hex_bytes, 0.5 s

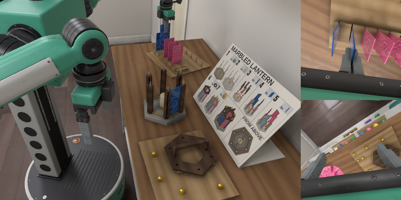R -121 418 439, 0 100 0, 18 0 98, 110. L 87 570 1333, 0 100 0, 46 0 -89, 2. Base. Camera 740, 1 63 78, 100 -1 0

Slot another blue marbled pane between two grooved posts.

80080080080080080000068AB143BC80382FAE2FF6800800800
